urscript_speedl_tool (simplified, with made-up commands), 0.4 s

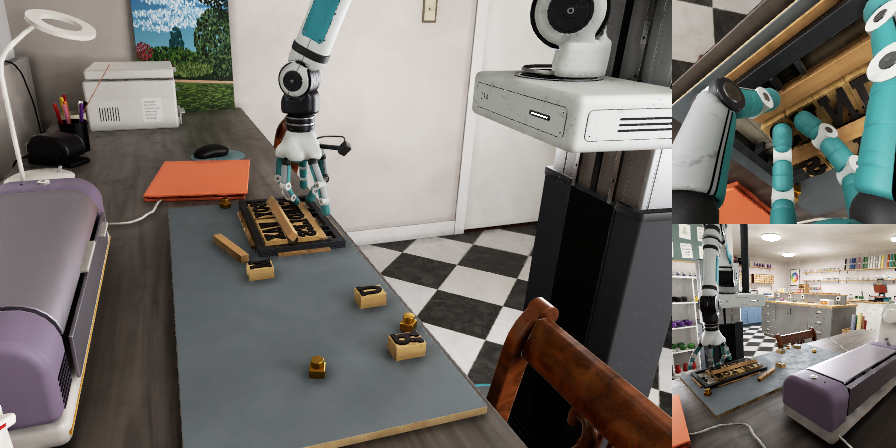R -72 382 1105, 0 100 0, -95 0 -30, 20, tips 0 -19 146, 89 -29 145, 10 14 145, -12 14 146, -89 -29 145. Base. Camera 436, 0 37 93, 100 -1 0

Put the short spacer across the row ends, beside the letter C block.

speedl(in_tool([0.058, 0.064, -0.040, 0.00, 0.00, -0.12]), a=5)
rq_move(215)
set_thumb([0.000, -0.002, 0.003])
set_index([0.046, -0.014, -0.027])
set_middle([0.004, 0.005, 0.003])
set_ring([0.002, 0.002, -0.001])
set_little([-0.037, -0.012, -0.023])
set_base([0.000, 0.000, 0.000])
